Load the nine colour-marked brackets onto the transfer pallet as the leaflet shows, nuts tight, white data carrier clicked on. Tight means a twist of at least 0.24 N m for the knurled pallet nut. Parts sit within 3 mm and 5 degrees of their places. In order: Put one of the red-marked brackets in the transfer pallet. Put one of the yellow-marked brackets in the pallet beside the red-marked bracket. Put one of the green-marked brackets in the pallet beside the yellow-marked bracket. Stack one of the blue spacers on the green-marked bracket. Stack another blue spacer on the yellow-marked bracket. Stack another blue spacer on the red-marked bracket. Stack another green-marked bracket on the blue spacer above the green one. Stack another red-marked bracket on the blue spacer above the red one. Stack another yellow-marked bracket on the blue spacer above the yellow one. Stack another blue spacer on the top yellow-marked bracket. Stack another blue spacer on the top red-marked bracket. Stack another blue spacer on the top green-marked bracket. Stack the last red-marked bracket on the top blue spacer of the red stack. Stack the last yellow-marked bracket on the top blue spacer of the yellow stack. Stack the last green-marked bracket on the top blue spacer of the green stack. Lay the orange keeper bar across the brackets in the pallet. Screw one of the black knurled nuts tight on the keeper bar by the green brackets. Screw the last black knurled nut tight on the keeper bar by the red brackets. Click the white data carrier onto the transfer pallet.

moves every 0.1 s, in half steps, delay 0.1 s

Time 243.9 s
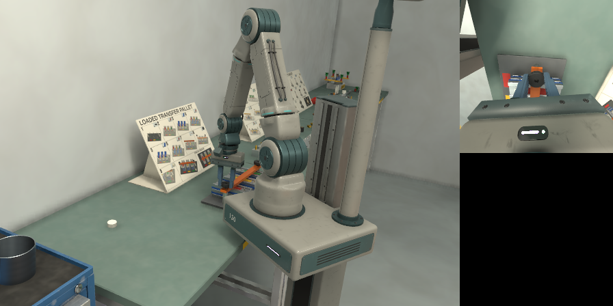C520 R506654596500600499409500542031e523514568

R500500500501616498500
R501498498499616497500
R501498498499616497500
R501498498499616497500
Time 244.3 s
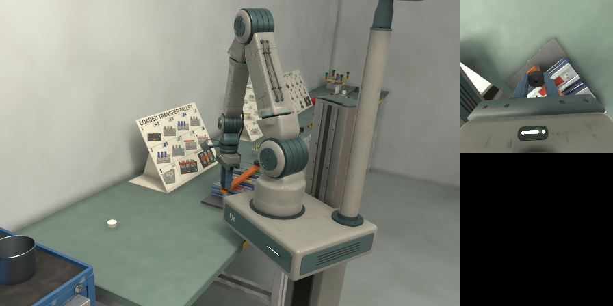C520 R506654596499600500469500595031e518514565

R502498496499616497500
R502498496499618497500
R502498496499618497500
R502498496499616497500
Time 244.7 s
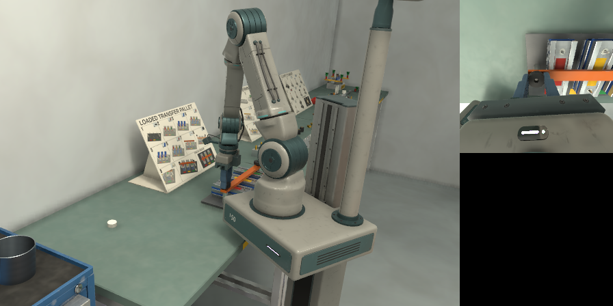C520 R506654596499600500548501588031e513515562

R502498496499616497500
R502498496499616497500e458510476
R500498494498616499500
R500498494498616499500
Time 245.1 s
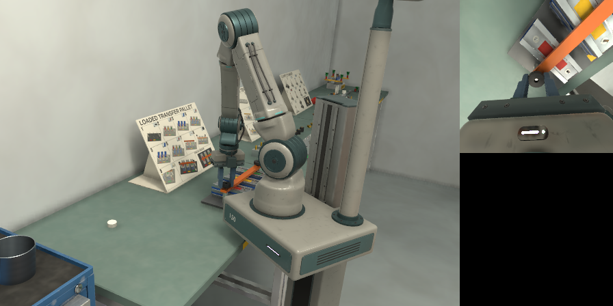C520 R506654596499600500597501524031e506516558

R500498496499616497500
R500498496496616498500
R498498495498616499500
R498498495498618499500
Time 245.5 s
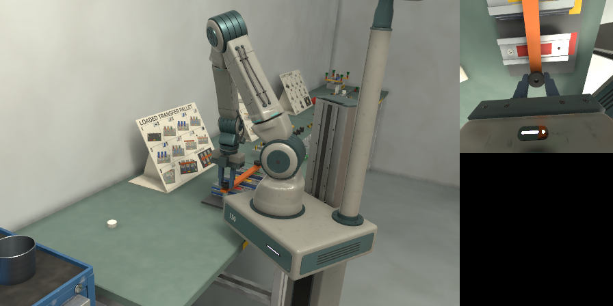C520 R507654596499600500584501446031e499519554

R498498495498616499500e447528467
R497498497498616499500
R497498497498616499500
R497498497498616499500
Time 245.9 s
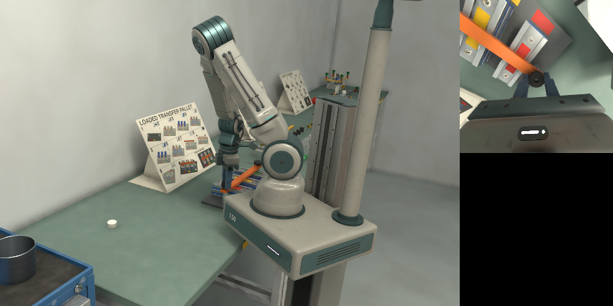C520 R507654596500600500518501402031e489524548

R496498498498616499500
R496498498498618499500
R496498498498618499500
R496498498498616499500
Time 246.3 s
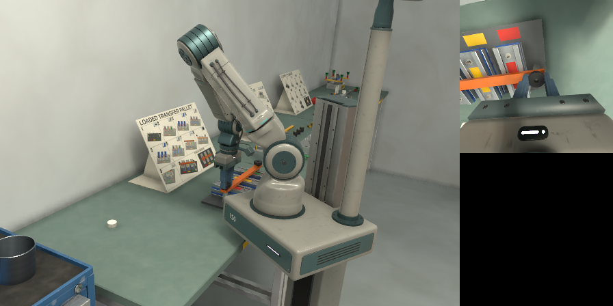C520 R507654596500600500440500420031e480530544

R498496499498616499500
R498496499498616499500
R498496499498616499500
R498496499498610499500
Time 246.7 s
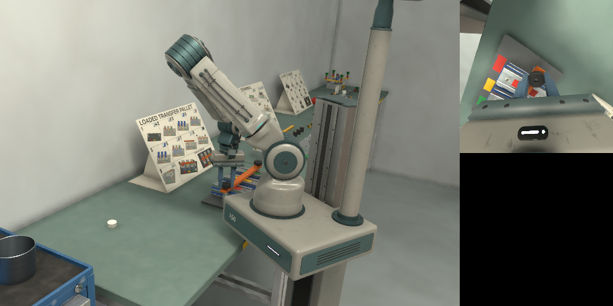C520 R507654596500600500400500499031e472538539

R500496500498572499500
R500496500
hold
R500496500498500499500
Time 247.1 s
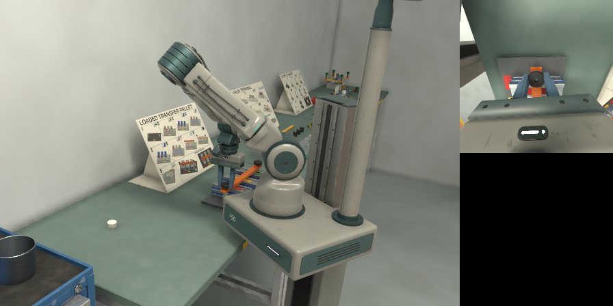C520 R506655596500600500408500540031e469541538

hold
hold
R500498500498500499511
R500498500499492497500
R500500500498454499500e504494502
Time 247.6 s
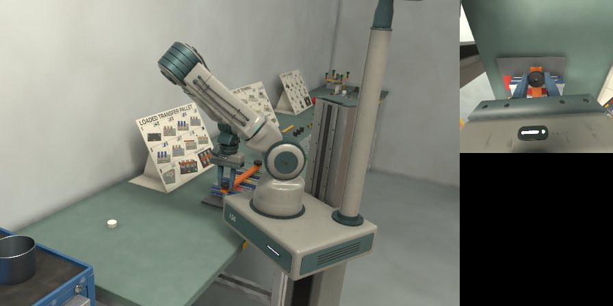C520 R506654596500600500408500539042e469541538

R501502498500412500500
R503500499500388500500
R502498501500384500500
R500500500499384502500
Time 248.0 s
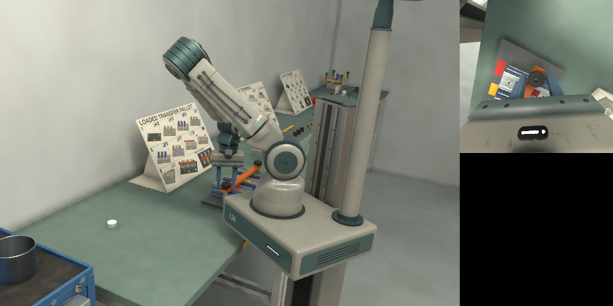C520 R507654596500600500402500481042e472537539

R500500500499382502500
R500500500500382500500e534468518
R500500500500382500500
R500500500499384502500
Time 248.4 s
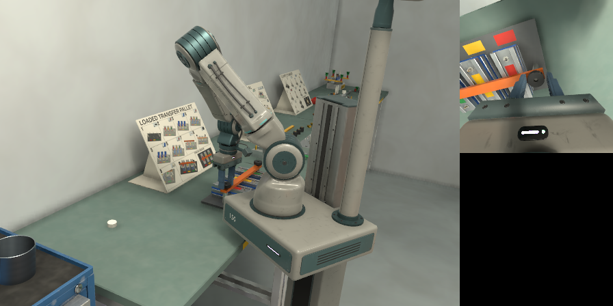C520 R507655596500600500447500415042e480530544

R500498500499384502500
R500498500499384502500
R500500500500382500500e539476521
R500500500499382502500
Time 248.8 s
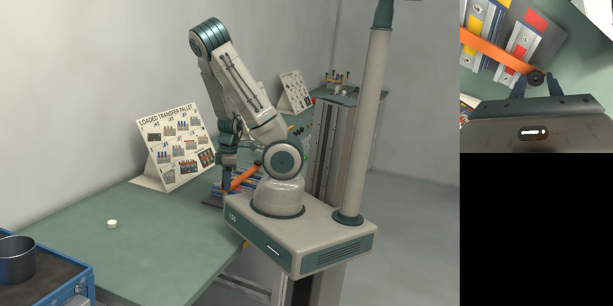C520 R506654596500600499526499403042e488524548

R500500500499384502500
R501498498499384502500
R500500500502384501500
R500500500499382502500
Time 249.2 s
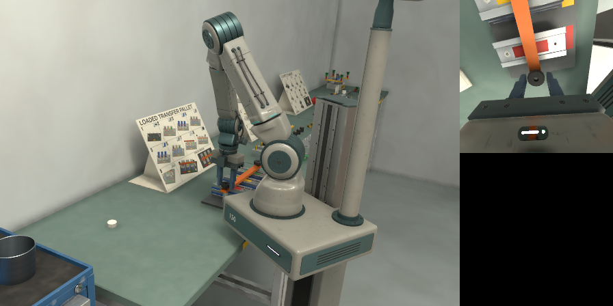C520 R506654596500600500593500462042e499519554

R500500500499382502500
R500500500500384500500
R500500500500384500500
R500500500499384502500e528492516
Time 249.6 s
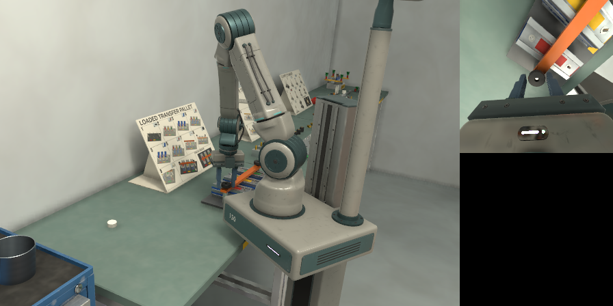C520 R506655596500600499595500532042e505517558

R502498501499384502500
R501500498500384500500
R500500500500384500500
R500500500499384502500
